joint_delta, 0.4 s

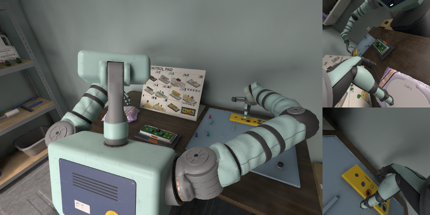R joints 108 81 -91 80 -114 57 -156, 709 -394 816, 0 0 -100, 99 -15 0, 76, tips 13 -5 104, 18 84 105, 4 84 105. L joints 141 19 132 77 23 137 -22, 583 306 879, 0 0 -100, 13 99 0, 81, tips 13 10 103, 18 -89 104, 3 -90 105. Torso joints 78. Base. Camera -127 -263 1342, 78 34 -52, 35 -93 -9

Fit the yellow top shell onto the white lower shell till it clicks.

R458478506441522454486499t500500501i500500500m500500500 L501500500501499500500500 B500500500
